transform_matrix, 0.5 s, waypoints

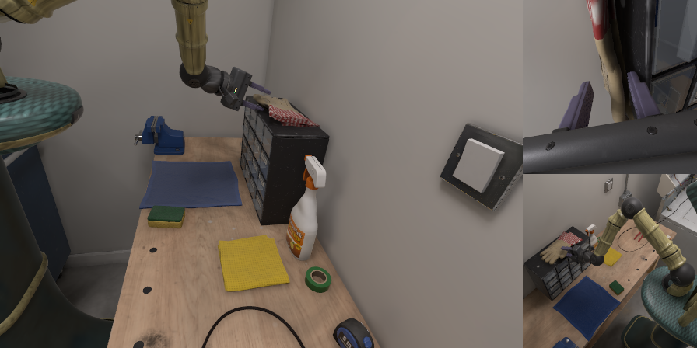R 662 200 1217, 93 18 -32, -31 -5 -95, 44. Camera 443 -610 1419, 25 84 -49, 97 -23 11
matrix: 0.191 -0.315 0.930 0.662 -0.982 -0.054 0.184 0.200 -0.007 -0.948 -0.319 1.217; gripper: 0.044

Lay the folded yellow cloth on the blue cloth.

matrix: 0.200 -0.316 0.927 0.603 -0.980 -0.069 0.188 0.181 0.004 -0.946 -0.323 1.214
